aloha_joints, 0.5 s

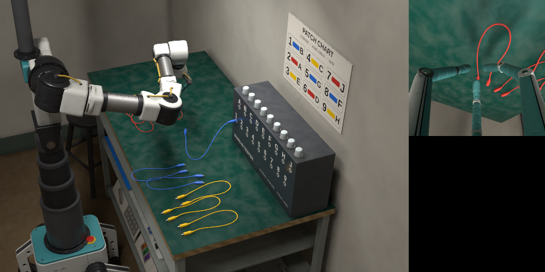R joints 74 11 -81 94 73 -72 -91, 573 202 94, 6 41 -91, -99 16 1, 28, tips 0 -20 200, 18 10 199, -18 10 200. Torso joints 360. Base. Camera -80 -1931 1489, 28 76 -59, 94 -35 0
[1.283, 0.196, -1.413, 1.634, 1.274, -1.257, -1.583, 0.16, 0.000, -0.020, 0.200, 0.018, 0.010, 0.199, -0.018, 0.010, 0.200, 0.360, 0.000, 0.000, 0.000]

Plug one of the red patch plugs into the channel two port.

[1.262, -0.078, -1.506, 1.333, 1.290, -1.157, -1.936, 0.16, 0.000, -0.020, 0.200, 0.017, 0.010, 0.199, -0.018, 0.010, 0.200, 0.361, 0.000, 0.000, 0.000]
